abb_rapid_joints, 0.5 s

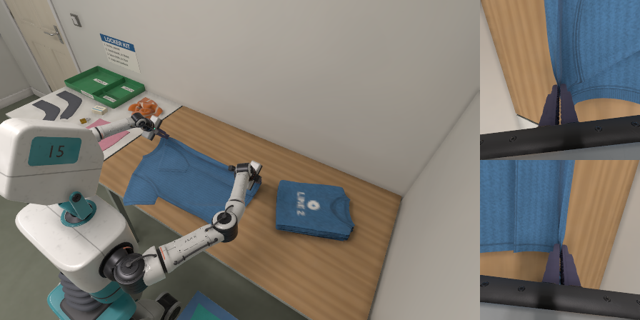R joints 89 27 -96 52 -103 52 -60, 764 -255 68, 58 2 -81, 81 2 58, 3. L joints 89 39 -97 51 -96 49 -72, 749 380 67, 58 1 -81, -81 -2 -58, 4. Torso joints 294. Base. Camera -64 -680 1129, 60 39 -70, 56 -83 2
T_ROB_R: MoveAbsJ [88.7,27.2,-96.4,51.9,-103.2,51.7,-60.4], vmax, fine, tool0;
T_ROB_R: g_MoveTo 3.4;
T_ROB_L: MoveAbsJ [89.0,38.9,-97.1,51.3,-96.2,49.3,-72.0], vmax, fine, tool0;
T_ROB_L: g_MoveTo 4.4;
Set_torso [293.6];
Set_base [0.0,0.0,0.0];

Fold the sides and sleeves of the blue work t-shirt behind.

T_ROB_R: MoveAbsJ [84.3,20.5,-95.3,38.6,-102.1,45.7,-66.3], vmax, fine, tool0;
T_ROB_R: g_MoveTo 0.7;
T_ROB_L: MoveAbsJ [84.2,31.4,-94.9,37.4,-93.4,44.0,-79.6], vmax, fine, tool0;
T_ROB_L: g_MoveTo 1.3;
